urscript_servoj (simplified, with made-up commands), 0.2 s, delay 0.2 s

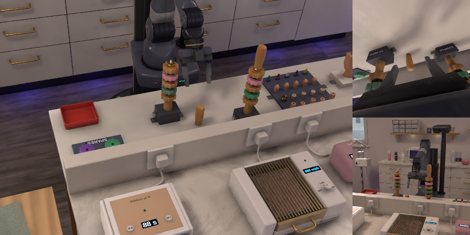R joints -6 8 97 -1 42 0, 515 47 118, 53 5 -85, -11 99 -1, 74. Torso joints 288. Camera 1756 -375 1138, -71 20 -68, 21 97 7
servoj([-0.1057, 0.1457, 1.6989, -0.0112, 0.7370, 0.0019])
rq_move(84)
set_torso([0.288])

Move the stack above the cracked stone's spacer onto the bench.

servoj([-0.0086, -0.0244, 1.7253, -0.0140, 0.7471, 0.0084])
